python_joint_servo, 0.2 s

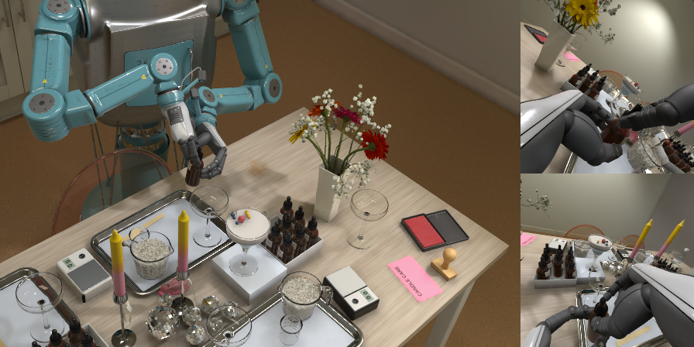R joints 86 27 -77 126 37 -102 117, 499 -43 925, 16 34 -93, 91 -40 2, 19, tips 15 23 124, 16 70 125, 6 43 74. L joints 30 18 -62 122 -34 -63 149, 492 -38 880, 55 -82 -17, -80 -58 18, 30, tips 13 -23 124, 22 -67 126, 4 -69 126. Torso joints 215. Camera 1614 -578 1987, -63 41 -67, 47 88 9
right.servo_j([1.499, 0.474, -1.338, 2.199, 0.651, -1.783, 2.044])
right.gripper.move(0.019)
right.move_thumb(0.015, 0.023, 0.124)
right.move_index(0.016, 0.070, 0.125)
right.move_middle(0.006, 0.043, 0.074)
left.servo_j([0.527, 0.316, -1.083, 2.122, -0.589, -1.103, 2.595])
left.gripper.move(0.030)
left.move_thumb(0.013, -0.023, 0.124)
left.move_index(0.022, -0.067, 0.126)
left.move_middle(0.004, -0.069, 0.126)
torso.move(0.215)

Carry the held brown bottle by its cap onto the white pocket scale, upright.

left.gripper.move(0.015)
left.move_thumb(0.018, -0.052, 0.115)
left.move_index(0.020, -0.048, 0.119)
left.move_middle(0.005, -0.056, 0.121)
